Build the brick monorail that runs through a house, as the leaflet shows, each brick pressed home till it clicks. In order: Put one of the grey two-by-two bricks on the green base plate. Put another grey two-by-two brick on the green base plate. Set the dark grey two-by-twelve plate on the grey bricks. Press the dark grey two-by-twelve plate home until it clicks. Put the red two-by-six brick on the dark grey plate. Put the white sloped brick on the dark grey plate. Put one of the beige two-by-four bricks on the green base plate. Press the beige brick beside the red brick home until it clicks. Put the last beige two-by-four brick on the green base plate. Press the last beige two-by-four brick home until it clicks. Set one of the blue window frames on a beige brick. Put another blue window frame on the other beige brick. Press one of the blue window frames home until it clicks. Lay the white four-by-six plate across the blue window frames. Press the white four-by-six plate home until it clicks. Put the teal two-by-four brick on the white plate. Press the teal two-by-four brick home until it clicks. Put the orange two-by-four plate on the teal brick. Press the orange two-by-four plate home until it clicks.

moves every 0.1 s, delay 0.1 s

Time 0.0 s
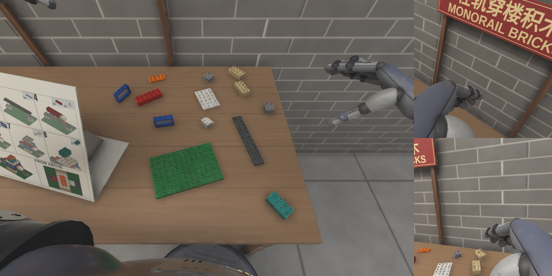C555 R564573327429562534506457590096t515488623i521606624m504606625r487607622l472604602e636569220 L430533344555555563571508430096t515512623i521394624m504394625r487393622l472396602e368565276 E513555

hold
R500498500 L500498500
R500493500e500493500 L500493500e500493500
R500487500e500486500 L500487500e500488500
R500481499e500481500 L500481499e500482500
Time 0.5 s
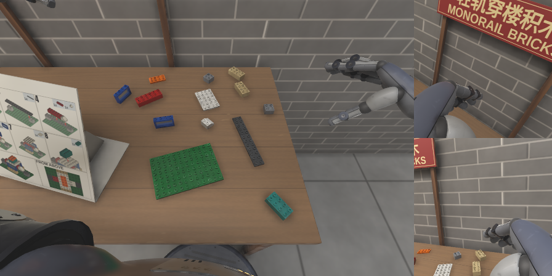C555 R564573327429562534506457590096t515488623i521606624m504606625r487607622l472604602e636569220 L430533344555555563571508430096t515512623i521394624m504394625r487393622l472396602e367564275 E513555

R500477499e500480501 L500477499e499476499
R500476500e500481501 L500476500e499475499
R500478500e500480501 L500477500e500477500
R500481500e500480500 L500481500e500481500
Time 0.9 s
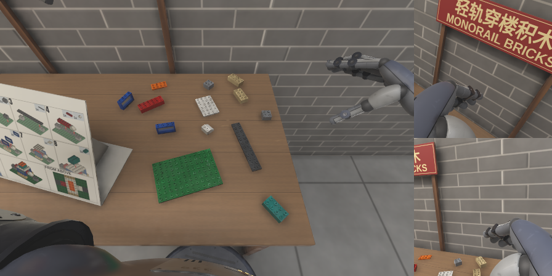C555 R564571327429562534506457590096t515488623i521606624m504606625r487607622l472604602e636569221 L430531344555556563571508430096t515512623i521394624m504394625r487393622l472396602e367562275 E513555

R500481500e500481500 L500482500e500482500
R500482500e500482500 L500482500e500482500
R500483500e500482500 L500482500e500483500
R500482500e500482500 L500481500e500482500
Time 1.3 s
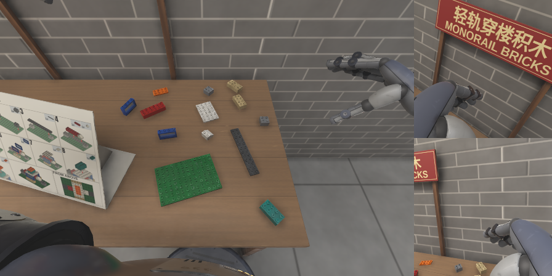C555 R564571327429562534506457590096t515488623i521606624m504606625r487607622l472604602e636569220 L430531344555556563571508430096t515512623i521394624m504394625r487393622l472396602e367562275 E513555

R500480500e500481500 L500480500e500481500
R500481500e500480500 L500481500e500481500
R500481500e500480500 L500481500e500481500
R500481500e500481500 L500481500e500482500
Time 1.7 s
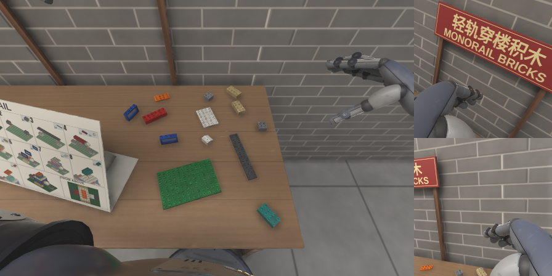C555 R564571327429562534506457590096t515488623i521606624m504606625r487607622l472604602e636569221 L430531344555556563571508430096t515512623i521394624m504394625r487393622l472396602e367562275 E513555

R500481500e500481500 L500481500e500481500
R500482500e500481500 L500482500e500482500
R500485500e500482499 L500485500e501487501
R500491500e500486499 L500491500e502494501
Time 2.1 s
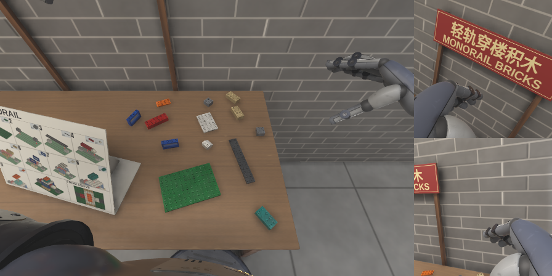C555 R564572327429562534506457590096t515488623i521606624m504606625r487607622l472604602e636569220 L430532344555555563571508430096t515512623i521394624m504394625r487393622l472396602e367563275 E513555

hold
hold
hold
hold
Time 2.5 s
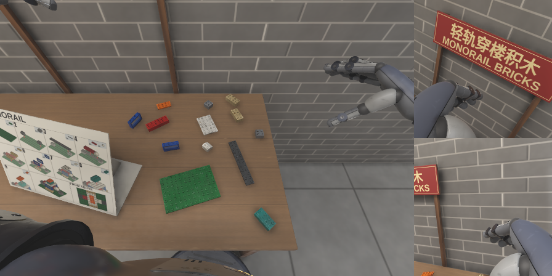C555 R564573327429562534506457590096t515488623i521606624m504606625r487607622l472604602e636569220 L430533344555555563571508430096t515512623i521394624m504394625r487393622l472396602e368565275 E513555

hold
L500500499 B500500502
B500500509
B500500521
R499500500 B500500533
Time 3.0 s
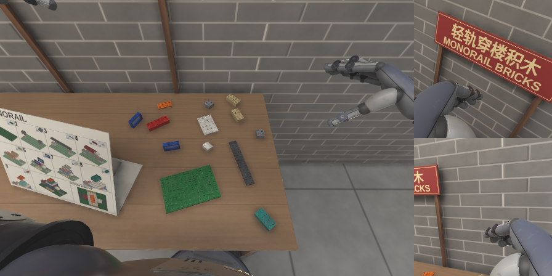C555 R564573327429562534506457590096t515488623i521606624m504606625r487607622l472604602e636569222 L430533344555556563571508430096t515512623i521394624m504394625r487393622l472396602e367565274 E513555

R498500500 L498500500 B500500543
B500500552
B500500560
R499499500 L499499499 B500500566
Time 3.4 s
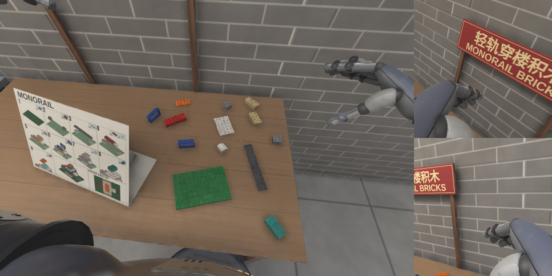C555 R564574327429562534506457590096t515488623i521606624m504606625r487607622l472604602e636569224 L430533344555556563571508430096t515512623i521394624m504394625r487393622l472396602e366565272 E513555

B500500571
L499500499 B500500575
B500500577
B500500577
